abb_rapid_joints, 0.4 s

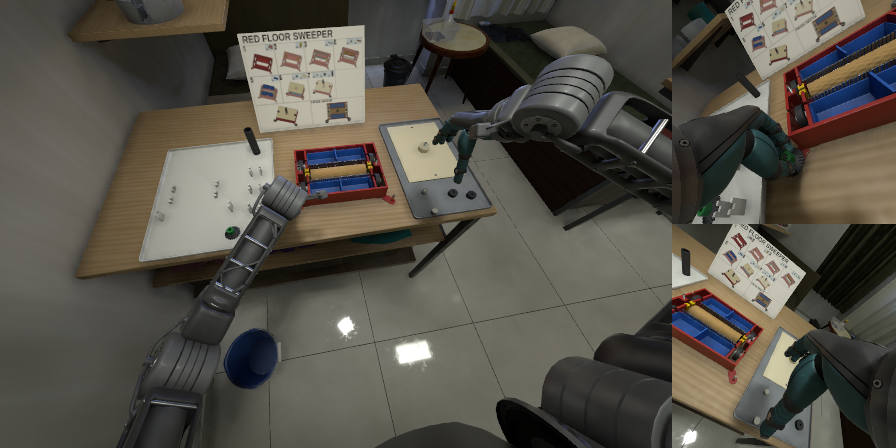R joints 107 92 -89 128 -109 82 -128, 449 -410 1077, -1 0 -100, 96 -29 -1, 96, tips 15 -12 123, 21 106 124, 4 106 125, -13 107 122. L joints 51 2 -55 80 12 -85 53, 610 -63 874, 1 -1 -100, -100 2 -1, 12, tips 15 -33 125, 25 -59 125, 6 -59 126, -10 -43 56. Torso joints 300. Base. Head -25 61. Camera 219 -27 1446, 43 -20 -88, -42 -91 0
T_ROB_R: MoveAbsJ [107.0,92.0,-89.0,127.8,-108.6,82.3,-127.7], vmax, fine, tool0;
T_ROB_R: g_MoveTo 96.0;
T_ROB_R: Set_thumb [14.9,-12.0,123.1];
T_ROB_R: Set_index [21.1,105.6,124.2];
T_ROB_R: Set_middle [3.9,106.3,125.3];
T_ROB_R: Set_ring [-12.5,106.7,121.6];
T_ROB_L: MoveAbsJ [50.7,1.5,-55.0,79.7,12.4,-85.5,52.7], vmax, fine, tool0;
T_ROB_L: g_MoveTo 11.5;
T_ROB_L: Set_thumb [15.2,-32.8,124.6];
T_ROB_L: Set_index [24.5,-59.3,125.4];
T_ROB_L: Set_middle [6.4,-59.3,125.5];
T_ROB_L: Set_ring [-9.9,-42.8,55.8];
Set_torso [299.8];
Set_base [0.0,0.0,0.0];
Set_head [-24.9,61.4];

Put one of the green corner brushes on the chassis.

T_ROB_L: MoveAbsJ [50.4,1.5,-55.2,79.4,12.1,-85.0,52.8], vmax, fine, tool0;
T_ROB_L: g_MoveTo 0.0;
T_ROB_L: Set_thumb [16.1,-42.1,121.6];
T_ROB_L: Set_index [22.8,-55.2,124.2];
T_ROB_L: Set_middle [6.2,-55.1,123.7];
T_ROB_L: Set_ring [-9.9,-43.0,56.5];
Set_base [0.0,0.1,0.0];
Set_head [-24.7,61.4];
